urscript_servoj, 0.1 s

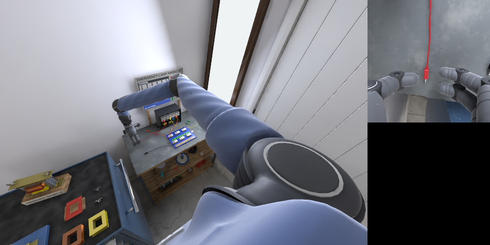R joints 84 26 -109 72 -68 2 -41, 894 -187 838, 0 0 -100, -100 2 0, 34, tips 0 -29 159, 15 27 160, -15 28 160. Torso joints 819. Base. Head -41 41. Camera 123 -60 1642, 56 -49 -67, -66 -75 0
servoj([1.4728, 0.4468, -1.9074, 1.2537, -1.1793, 0.0278, -0.7188])
rq_move(198)
set_thumb([0.000, -0.029, 0.159])
set_index([0.015, 0.027, 0.160])
set_middle([-0.015, 0.028, 0.160])
set_torso([0.819])
set_base([0.000, 0.000, 0.0000])
set_head([-0.7183, 0.7215])

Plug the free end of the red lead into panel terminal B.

servoj([1.4688, 0.4426, -1.9196, 1.2509, -1.1610, 0.0254, -0.7143])
set_thumb([0.000, -0.030, 0.159])
set_index([0.015, 0.028, 0.160])
set_torso([0.820])
set_base([0.000, 0.000, 0.0001])
